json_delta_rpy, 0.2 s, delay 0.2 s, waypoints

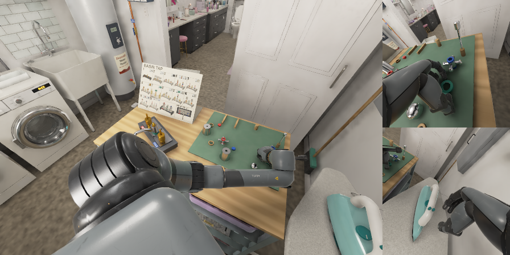R 525 -238 1110, 0 0 -100, 98 18 0, 34, tips 17 21 123, 26 72 125, 6 72 125, -15 72 121. L 651 175 886, 20 -14 -97, -47 -88 4, 24, tips 18 -19 107, 26 -74 108, 6 -44 75, -13 -40 67. Base. Head 54 45. Camera 96 65 1546, 42 57 -71, 81 -59 0

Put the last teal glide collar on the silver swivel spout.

{"right": {"position": {"x": 1.5, "y": 0.4, "z": -0.9}, "rotation": {"roll": 0.1, "pitch": 0.5, "yaw": 0.0}, "thumb": {"thumb_x": 0.1, "thumb_y": 0.7, "thumb_z": 0.3}, "index": {"index_x": 0.1, "index_y": 0.4, "index_z": 0.1}, "middle": {"middle_x": 0.0, "middle_y": 0.2, "middle_z": -0.4}, "ring": {"ring_x": -0.2, "ring_y": 0.0, "ring_z": 0.0}}, "left": {"position": {"x": 0.1, "y": -0.2, "z": -5.1}, "rotation": {"roll": 0.6, "pitch": -0.1, "yaw": -0.4}, "grip": 0.26, "thumb": {"thumb_x": -1.1, "thumb_y": 0.1, "thumb_z": 0.8}, "index": {"index_x": 0.2, "index_y": -0.2, "index_z": 1.2}, "middle": {"middle_x": 0.0, "middle_y": -0.4, "middle_z": 0.6}, "ring": {"ring_x": -0.1, "ring_y": 0.2, "ring_z": -0.5}}, "head": {"pan": 0.1, "tilt": 0.0}}
